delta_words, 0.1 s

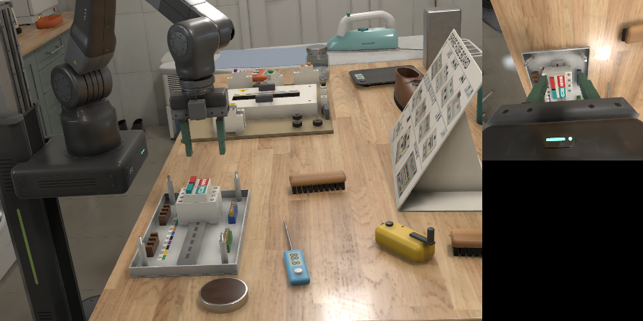R -118 467 1209, 0 100 -1, 100 0 -8, 57. Base. Camera 1460, -4 38 92, 100 10 0

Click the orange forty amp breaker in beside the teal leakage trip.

R right 18 up 5 away 52 ccw 1 B500500500
